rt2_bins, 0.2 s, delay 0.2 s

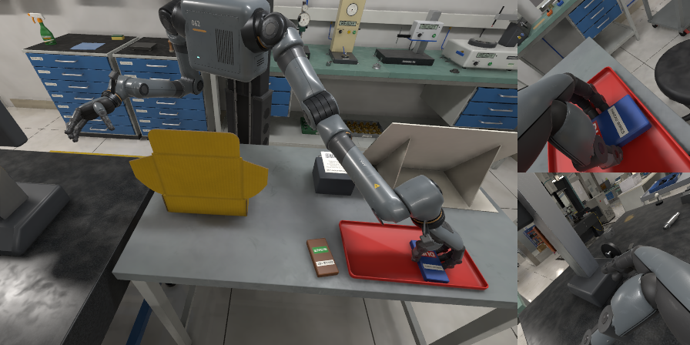R 539 -205 160, 62 68 -39, 74 -67 -1, 96, tips 17 -13 122, 29 104 124, 6 107 125, -18 107 122. L 378 831 21, 5 2 -100, 33 -94 0, 48, tips 17 -15 124, 27 -80 125, 6 -80 124, -15 -79 121. Base. Camera 871 578 584, -67 -34 -66, -48 88 3

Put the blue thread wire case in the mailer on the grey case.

0 128 128 128 128 128 128 0 128 128 128 128 128 128 128 128 128 128 128 128 128 128 131 128 128 128 166 128 128 128 128 128 128 128 128 128 128 128 128 128 128 128
